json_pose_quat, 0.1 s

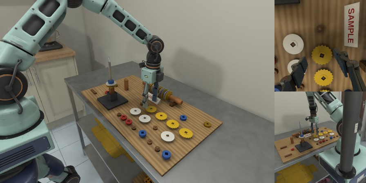R 552 -74 73, -1 1 -100, 98 20 -1, 67. Base. Camera 92 -548 510, 54 68 -50, 79 -62 1
{"arm": {"position": [0.552, -0.074, 0.073], "rotation": [0.009, -0.631, -0.776, -0.001], "gripper": 0.067}, "base": [0.000, 0.000, 0.000]}

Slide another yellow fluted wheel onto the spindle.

{"arm": {"position": [0.556, -0.080, 0.070], "rotation": [0.002, -0.632, -0.775, 0.000]}}
